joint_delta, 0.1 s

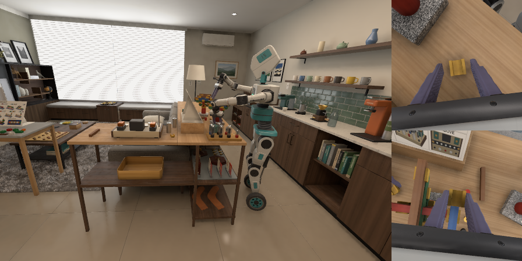R joints 95 28 -70 91 -100 93 37, 563 -88 272, 37 17 -92, 41 -91 0, 33. L joints 85 46 -99 90 -70 70 -75, 460 163 37, -16 -38 -91, -92 38 0, 58. Torso joints 409. Base. Camera 368 1852 517, 18 -93 -31, -98 -20 5

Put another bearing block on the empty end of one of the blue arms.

R497499498500495495500488 L488496496493495489493500 B500500500
